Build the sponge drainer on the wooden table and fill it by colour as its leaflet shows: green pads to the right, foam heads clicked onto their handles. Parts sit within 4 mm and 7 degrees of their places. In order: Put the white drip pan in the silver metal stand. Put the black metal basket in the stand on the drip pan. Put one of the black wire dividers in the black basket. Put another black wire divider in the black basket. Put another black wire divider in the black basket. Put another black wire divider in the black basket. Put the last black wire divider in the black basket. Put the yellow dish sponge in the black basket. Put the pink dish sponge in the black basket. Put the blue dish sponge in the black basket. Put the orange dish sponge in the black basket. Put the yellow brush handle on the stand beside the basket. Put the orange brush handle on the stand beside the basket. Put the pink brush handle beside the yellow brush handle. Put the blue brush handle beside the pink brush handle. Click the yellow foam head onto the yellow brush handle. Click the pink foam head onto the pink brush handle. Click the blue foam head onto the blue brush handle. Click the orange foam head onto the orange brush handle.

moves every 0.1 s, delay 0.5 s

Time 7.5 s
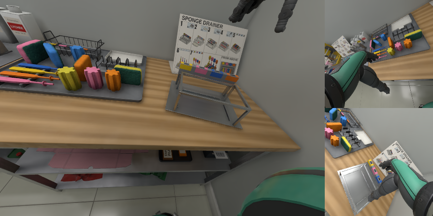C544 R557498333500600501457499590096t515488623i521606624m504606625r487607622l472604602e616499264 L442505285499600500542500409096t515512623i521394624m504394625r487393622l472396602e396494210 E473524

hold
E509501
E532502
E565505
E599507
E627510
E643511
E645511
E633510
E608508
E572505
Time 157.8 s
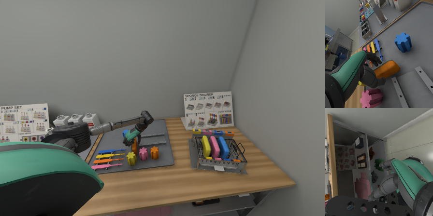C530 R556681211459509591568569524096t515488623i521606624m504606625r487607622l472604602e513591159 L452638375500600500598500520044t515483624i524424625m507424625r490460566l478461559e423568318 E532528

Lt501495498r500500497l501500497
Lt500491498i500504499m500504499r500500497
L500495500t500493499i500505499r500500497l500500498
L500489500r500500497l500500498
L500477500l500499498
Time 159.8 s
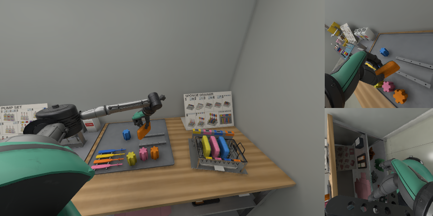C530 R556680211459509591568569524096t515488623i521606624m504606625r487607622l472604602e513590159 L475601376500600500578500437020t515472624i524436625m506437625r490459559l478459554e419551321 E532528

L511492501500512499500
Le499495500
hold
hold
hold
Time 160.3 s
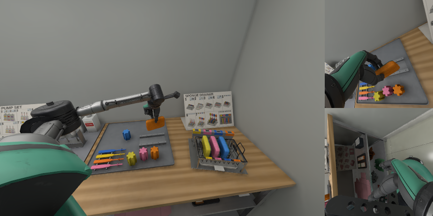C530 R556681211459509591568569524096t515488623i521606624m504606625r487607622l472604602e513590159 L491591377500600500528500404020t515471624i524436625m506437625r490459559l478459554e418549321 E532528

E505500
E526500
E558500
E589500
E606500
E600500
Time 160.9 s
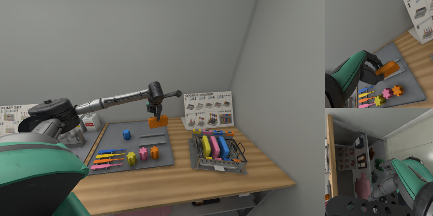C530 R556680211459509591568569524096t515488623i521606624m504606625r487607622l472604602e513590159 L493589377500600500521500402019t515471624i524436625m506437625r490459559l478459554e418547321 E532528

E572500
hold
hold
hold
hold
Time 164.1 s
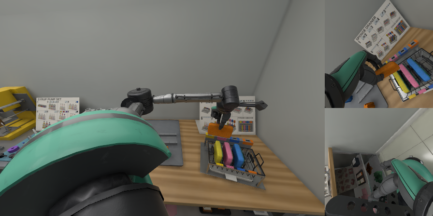C529 R539681185511509599571569486096t515488623i521606624m504606625r487607622l472604602e476591162 L574589359500600500456500410019t514471624i524437625m506437625r490459559l478459554e478548351 E563528

L534495483500538499500e524501497
L534498483500538499500e527501496
L532510483500539499500
L529524484500537499500
L521538489499529499500
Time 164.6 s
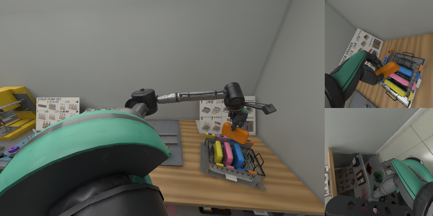C529 R539681185511509599571569486096t515488623i521606624m504606625r487607622l472604602e476591162 L590587351499600500412500453019t514471624i524437625m506437625r490459559l478459554e485549350 E563528

L513545493499520499500
L505540497500511500500
L501528498500506500500t501495499i499502500
L500514500
hold
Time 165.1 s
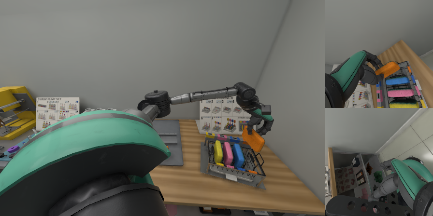C529 R539681185511509599571569486096t515488623i521606624m504606625r487607622l472604602e475591162 L605592342500600500401500516019t514471624i524437625m506437625r490459559l478459554e499553347 E563528

L500501500
hold
hold
L499505501501501500500
L499512501501502501500
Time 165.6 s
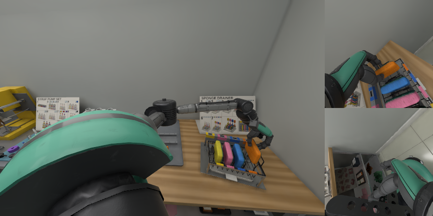C529 R539681185511509599571569486096t515488623i521606624m504606625r487607622l472604602e475591162 L607607341500600500405500531019t514471624i523437625m506437625r490459559l478459554e501558344 E563528

L499519501
L500522500500501501500
L500523500
L500521500e502504497
L500518500
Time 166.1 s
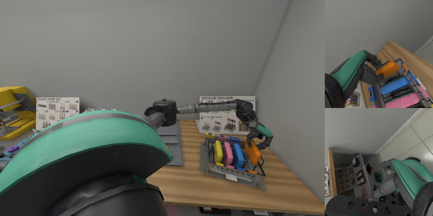C529 R539681185511509599571569486096t515488623i521606624m504606625r487607622l472604602e475591162 L607608341500600501405500532019t514471624i523437625m506437625r490459559l478459554e501559344 E563528

L500514500
hold
L500502500
hold
hold
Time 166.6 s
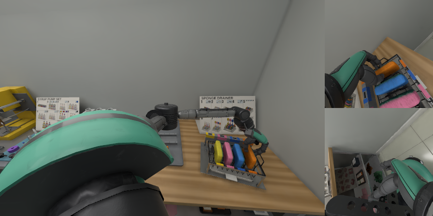C529 R539681185511509599571569486096t515488623i521606624m504606625r487607622l472604602e476591162 L607619341499600501406498533019t514471624i523437625m506437625r490459559l478459554e503562343 E563528

Lt500497499i500501499m500501499
Lt500501500i500499500m500500501
Lm500499500
Lt500502500i500498500m500498500
Lt500502500i500498500m500498499
Lt500503500i500497500m500497500
Lt501506500i500493500m500493500r500500502l500500502
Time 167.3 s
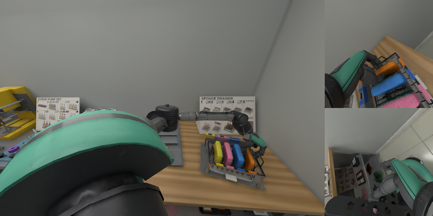C529 R539681185511509599571569486096t515488623i521606624m504606625r487607622l472604602e476591162 L607622341499600501406499533020t514471624i523436625m506437625r490459559l478459554e503563342 E563528

Ll501502503
Lt501503500
Lr500500502l501501504
L500494500
L500485500r500500502l500500502
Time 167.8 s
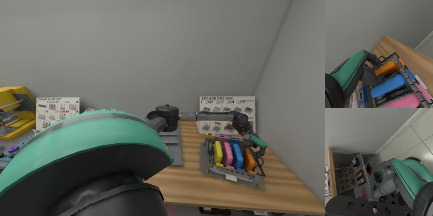C529 R539681185511509599571569486096t515488623i521606624m504606625r487607622l472604602e476591162 L607622341499600501406499533029t514476624i523432625m506432625r490459560l478460554e503563342 E563528

L500476500r500500502l500500501
L500471500r500500502
L500476500
L501487500r500501501
L500497500r500501501
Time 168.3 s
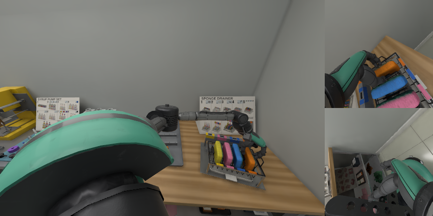C529 R539681185511509599571569486096t515488623i521606624m504606625r487607622l472604602e476591162 L607620341499600501406498533036t515479624i523428625m506428625r490459563l479461559e503563343 E563528

hold
hold
Lt500501500i500498500
Lt500508501i499490502m500508496
Lt500520502i496478502m499524477
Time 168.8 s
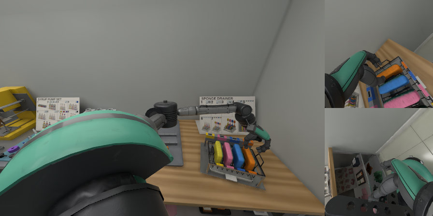C529 R539681185511509599571569486096t515488623i521606624m504606625r487607622l472604602e476591162 L607611341499600501406499533036t515479624i523428625m506428625r490460565l479461559e502560344 E563528

Lt500528500i495473499m500526462
Lt500525497i494479496m501516462
Li495489497m501505477
Lm500502490
Lm500501494
Lm500500495
hold
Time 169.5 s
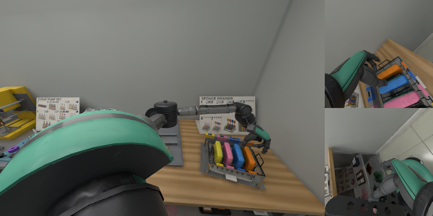C529 R539681185511509599571569486096t515488623i521606624m504606625r487607622l472604602e476591162 L607611341499600501406499533059t515502625i519402626m505454594r490460566l479461559e502560344 E563528

L498494501t501495502i500505501
L493484502499502501500t501489502i500511501
L480482505498505502500t500488501i500511500
L462491509497509504500t500488500i500507499
L446502513496511505500i500508499
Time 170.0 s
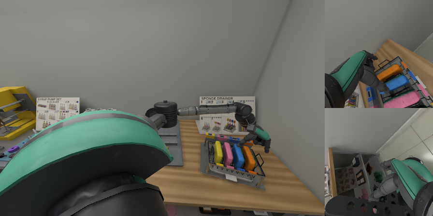C529 R539681185511509599571569486096t515488623i521606624m504606625r487607622l472604602e476591162 L607611341499600501406499533071t515513623i515397624m506457575r490460566l479461559e502560344 E563528

L438507515495512506500t500494499i500512500e458496510
L435509516495513507500t500491500i500512500e459493508
L435509515495513507500t500488500i500512500
L435509515495513507500t500489500i500512500
L435509515495513507500t500490500i500511500
